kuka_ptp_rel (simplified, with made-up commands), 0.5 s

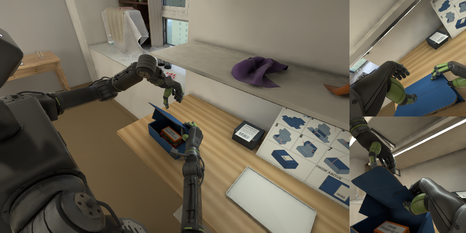R joints 26 33 -44 98 16 5 70, 538 -24 1007, 34 89 -29, 75 -7 66, 2, tips 14 40 123, 20 57 125, 4 57 123, -12 59 121, -27 58 109. L joints 75 17 -54 101 41 -105 56, 533 43 1115, 4 -1 -100, -100 4 -4, 56, tips 15 -11 125, 21 -82 125, 4 -82 125, -13 -83 121, -28 -85 110. Torso joints 458. Base. Camera 102 -405 1518, 55 56 -61, 72 -70 1

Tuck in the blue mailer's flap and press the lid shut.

R: GRIP(0.0)
L: PTP_REL {A1 -7.08, A2 5.35, A3 -2.06, A4 14.07, A5 -5.39, A6 1.56, A7 4.33}
L: GRIP(56.2)
